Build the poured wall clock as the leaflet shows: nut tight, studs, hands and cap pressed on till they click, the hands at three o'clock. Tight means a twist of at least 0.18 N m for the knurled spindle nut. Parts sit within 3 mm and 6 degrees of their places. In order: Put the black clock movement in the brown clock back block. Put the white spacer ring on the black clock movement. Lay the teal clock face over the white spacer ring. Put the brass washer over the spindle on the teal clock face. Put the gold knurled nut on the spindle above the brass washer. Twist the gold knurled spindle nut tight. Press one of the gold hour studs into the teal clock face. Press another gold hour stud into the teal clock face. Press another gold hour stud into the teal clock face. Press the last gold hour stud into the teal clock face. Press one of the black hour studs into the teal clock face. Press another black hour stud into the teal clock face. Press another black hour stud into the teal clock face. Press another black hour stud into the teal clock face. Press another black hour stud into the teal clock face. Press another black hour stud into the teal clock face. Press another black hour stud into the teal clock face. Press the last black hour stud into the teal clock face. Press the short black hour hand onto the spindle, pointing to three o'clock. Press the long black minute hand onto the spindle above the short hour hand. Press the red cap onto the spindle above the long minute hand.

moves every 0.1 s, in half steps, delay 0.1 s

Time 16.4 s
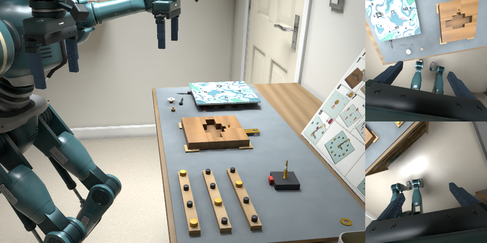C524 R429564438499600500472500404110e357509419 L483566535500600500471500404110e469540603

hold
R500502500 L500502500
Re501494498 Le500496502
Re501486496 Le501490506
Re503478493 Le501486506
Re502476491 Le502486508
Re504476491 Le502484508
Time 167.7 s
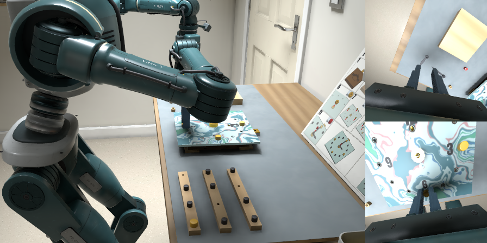C524 R497617493500600500513500401014e509566419 L500599584500600500537500407028e432544618

R500500500
hold
hold
hold
hold
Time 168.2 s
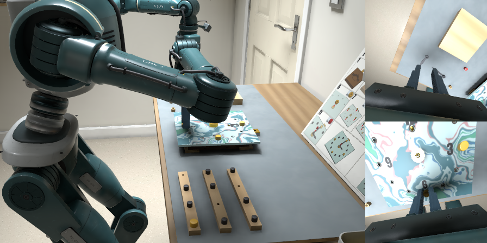C524 R497617493500600500513500401014e509566419 L500600584500600500537500407028e432544618

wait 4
R500498500500500500514
R500498500500500500511
hold
hold
R500492500
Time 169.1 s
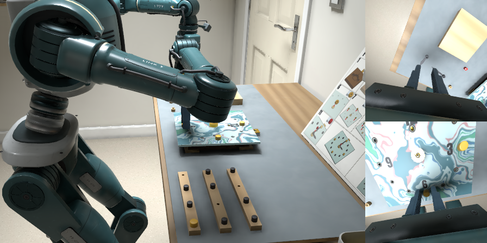C524 R497616493500600500513500401025e509566419 L500600584500600500537500407028e432544618

R500476500
R500468484
R502474456
R504484429
R505490408
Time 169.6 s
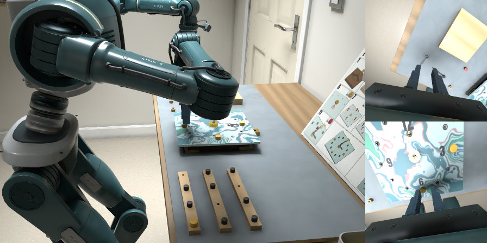C524 R497611489500600500513500401025e510563415 L500600584500600500537500407028e432544618

R505496398500500502504
R505500398
R505502398
R504502396
R504504396
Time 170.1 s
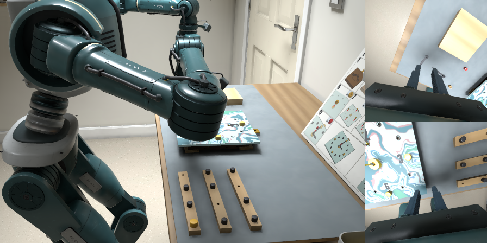C524 R498610462500600501512501401029e500560387 L500600584500600500537500407028e432544618

R505506398
R505506398500500498503
R505506398
R505508398498500500496
R506510396
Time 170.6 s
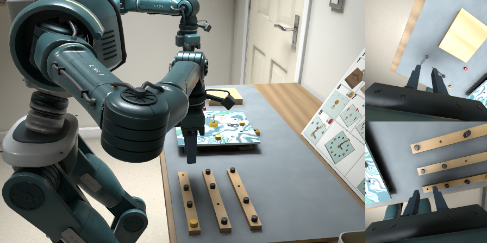C524 R500611434500600501513501401032e477555362 L500600584500600500537500407028e432544618

R506510396
R505510398
R505512400
R505516400
R505518415500500498505
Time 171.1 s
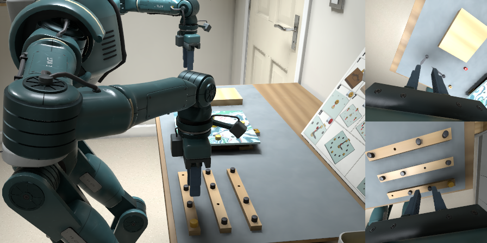C524 R501614407500600500512500401028e452547351 L500600584500600500537500407028e432544618

R504520437
R501516463
R501508485498500500497
hold
hold
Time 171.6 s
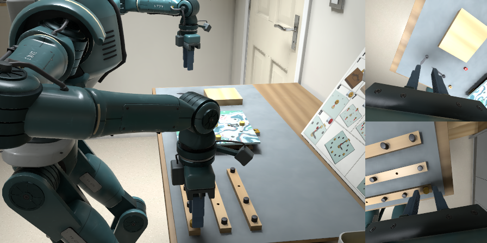C524 R502618392500600500513500401030e443543349 L500600584500600500537500407028e432544618

hold
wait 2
R498504500
R498510500
R498516500
R500520500
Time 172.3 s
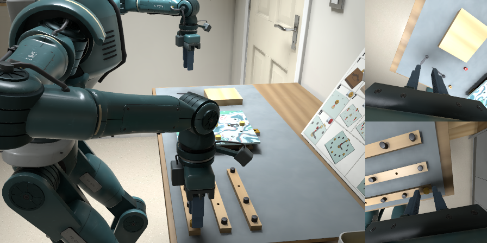C524 R502619392500600500512500401030e443543349 L500600584500600500537500407028e432544618

R500514500
hold
hold
R500500500500500500480
hold
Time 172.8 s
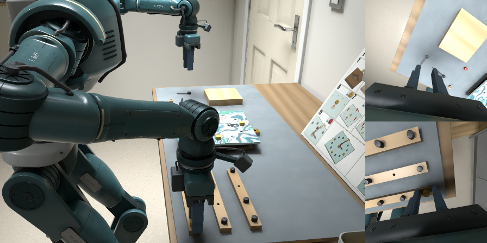C524 R502622392500600500512500401030e444543349 L500600584500600500537500407028e432544618

hold
hold
R500496500
R500484500
R501472506500500500495
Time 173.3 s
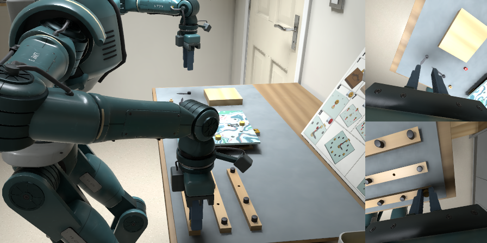C524 R502622392500600500512500401015e444543349 L500600584500600500537500407028e432544618

R503466530
R506466558
R509468582
R513474598
R512480604e592530525
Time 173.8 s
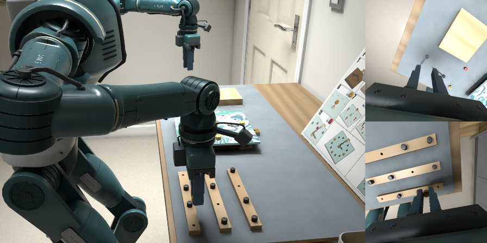C524 R503613404500600500512500401015e451546350 L500600584500600500537500407028e432544618

R512482604502500501500e600524540
R512482604e599522546
R512486604e600522559
R513488606
R513488606
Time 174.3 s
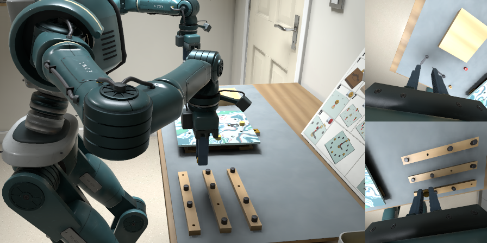C524 R506608432500600500512500401015e478553362 L500600584500600500537500407028e432545618

R512488604
R512490604
R511492606
R513494606
R513494606
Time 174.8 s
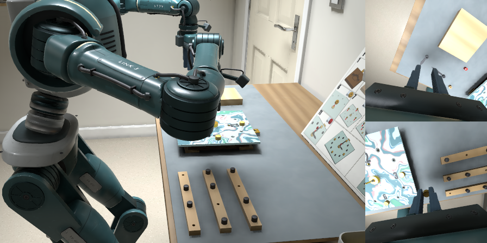C524 R509605460500600500512500401015e500557386 L500599584500600500537500407028e432544618

R512496604
R512500604
R512502604
R512506604
R512510604
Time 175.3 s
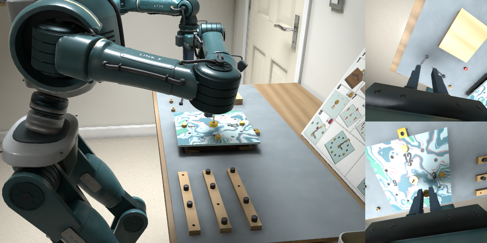C524 R513605489500600500512500401015e511558414 L500600584500600500537500407028e432544618

R514520602
R512528594
R510536568
R507536537
R503524514
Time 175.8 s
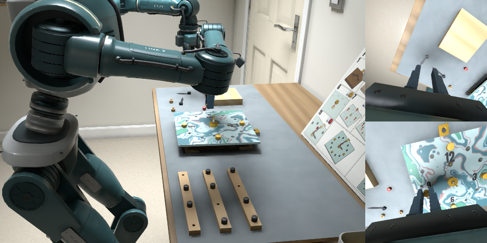C524 R516612515500600500512500401015e510560440 L500600584500600500537500407028e432544618

hold
hold
R502500500
hold
hold
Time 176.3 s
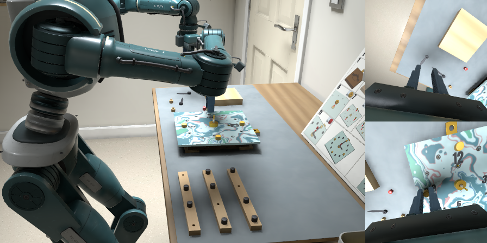C524 R516614516500600500512500401015e510561441 L500600584500600500537500407028e432544618

R502502501
R504504501
R502508501
R500510500
R500510500
R502512500
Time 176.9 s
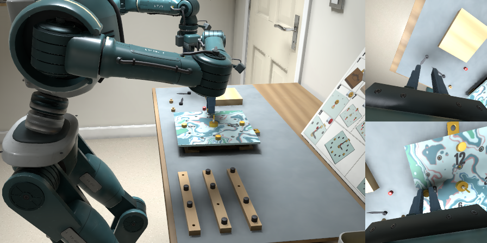C524 R516615516500600500512500401015e510561441 L500600584500600500537500407028e432544618

R502512500
R500512500
R500512500
R502516500
R502500500
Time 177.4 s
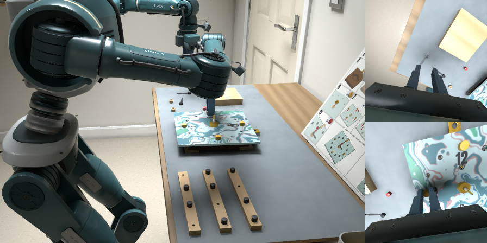C524 R516617516500600500512500401015e509562441 L500599583500600500537500407028e432544617

hold
hold
hold
hold
hold
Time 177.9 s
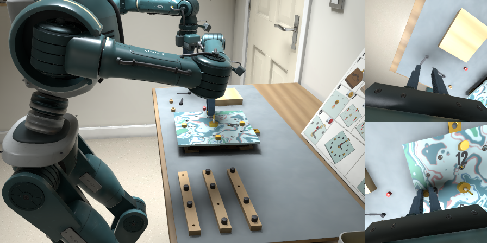C524 R516617516500600500512500401015e510562441 L500599584500600500537500407028e432545618

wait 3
R502500500500500500515
R502500500500500500511
hold
hold
R500490500
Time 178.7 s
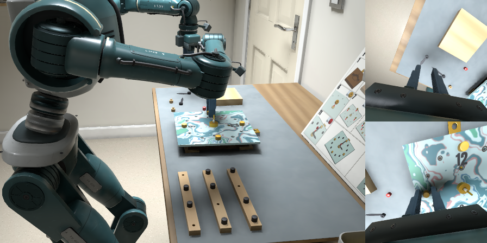C524 R516617516500600500512500401026e510562441 L500600584500600500537500407028e432544618

R500472500
R501458487
R504452464
R508458438
R511472415
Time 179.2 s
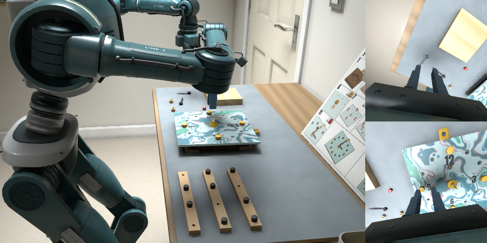C524 R517608511500600500513500401026e511558437 L500600584500600500537500407028e432544618

R512488401
R513498396
R513504396
R511508397
R511512397
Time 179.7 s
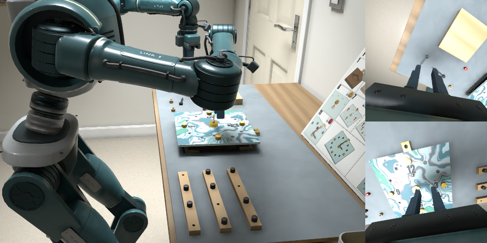C524 R520606484500600501512500401026e511557412 L500600584500600500537500407028e432544618

R513516398
R513518400
R513522400
R512526401
R512530403
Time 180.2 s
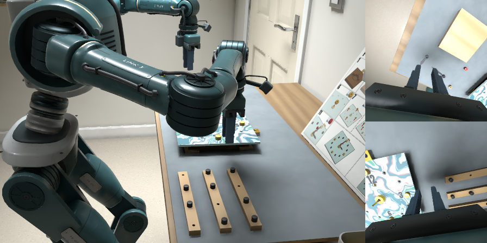C524 R524611456500600501513501401026e501557387 L500600584500600500537500407028e432544618

R510532420
R507532443
R505524468
R501512487
hold
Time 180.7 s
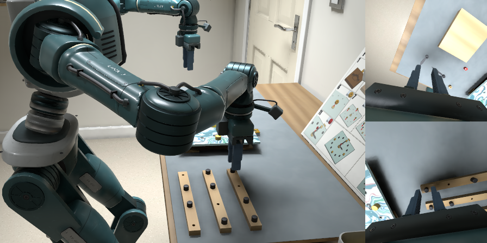C524 R526618440499600500513500401026e491558374 L500600584500600500537500407028e432544618

hold
R502504501
R502510501
R502518501
R500520500
R500512500
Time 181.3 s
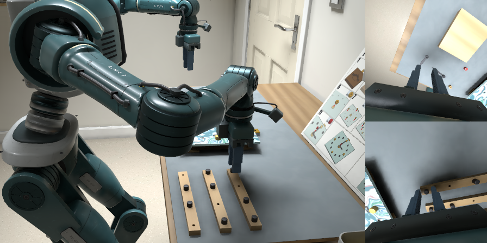C524 R526620441500600500512500401026e491559374 L500600584500600500537500407028e432544618

hold
hold
R500500500500500498483
hold
hold
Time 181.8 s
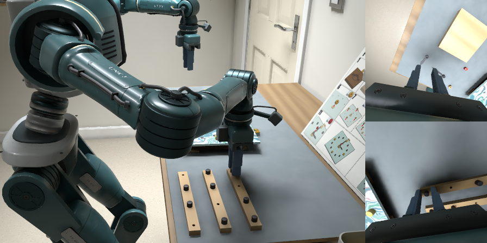C524 R526622441500600500513500401019e491560374 L500600584500600500537500407028e432544618

hold
R500500500500500500496
hold
R500498500
R500486500
R501472504
R506464527
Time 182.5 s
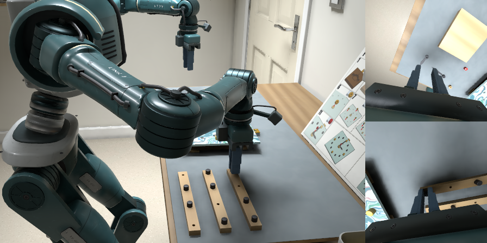C524 R526621441500600500513500401011e490560374 L500600584500600500537500407028e432545618

R513464556
R521470581
R525478597
R527484605
R525490605
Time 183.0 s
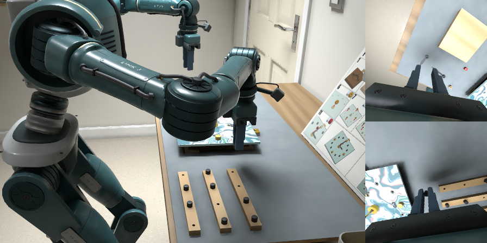C524 R530612457500600500512500401011e501558387 L500600584500600500537500407028e432544618

R524498603
R525504599502500500500
R520512577
R514518550
R506514523
